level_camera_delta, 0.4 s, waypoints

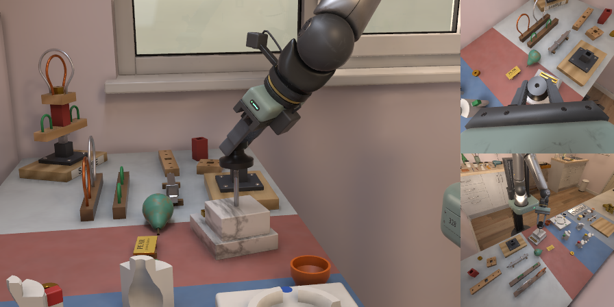R 7 214 838, -55 73 40, 58 -1 81, 37. Base. Camera 1170, 0 27 96, 100 1 0

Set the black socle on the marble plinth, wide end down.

R500515501500500500463 B500500500
